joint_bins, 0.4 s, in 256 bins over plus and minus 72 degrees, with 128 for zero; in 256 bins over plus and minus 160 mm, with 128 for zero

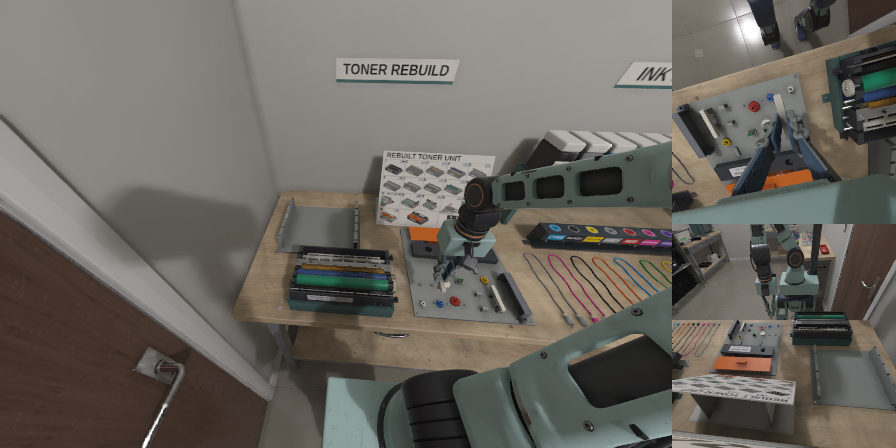R joints 82 26 72 128 -35 48 13, 365 -124 1026, 1 -1 -100, 0 100 -1, 11. Torso joints 423. Base. Camera 1 142 1562, 71 6 -70, 8 -100 0

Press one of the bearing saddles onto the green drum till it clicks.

117 118 140 134 140 127 145 0 127 128 128 128
